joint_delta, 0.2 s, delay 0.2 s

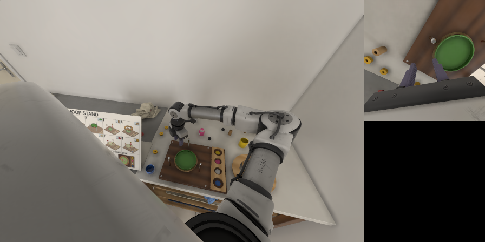R joints 8 101 -101 110 96 -76 117, 571 333 86, 1 0 -100, -29 -96 0, 42. Torso joints 652. Base. Camera 236 51 649, 58 45 -68, 61 -79 0

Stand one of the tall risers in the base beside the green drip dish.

R387478505289524464373500 T499 B500500500
